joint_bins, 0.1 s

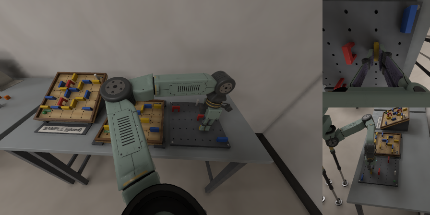R joints -33 105 82 115 73 90 7, 612 -195 45, 0 -1 -100, -100 0 0, 11. Torso joints 578. Base. Camera 240 5 494, 74 4 -67, 6 -100 0

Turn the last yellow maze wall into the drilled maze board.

128 130 125 127 125 130 129 0 128 128 128 128
